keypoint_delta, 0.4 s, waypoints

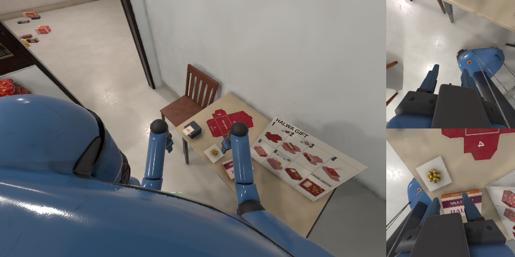R 202 733 334, 2 100 5, 91 -4 40, 56. L -158 737 350, -3 100 5, 76 6 -65, 56. Base. Camera 866, 0 84 54, 100 0 0

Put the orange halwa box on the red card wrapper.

R551517489519503480479497534 L597510450491501499508498515 B500500500
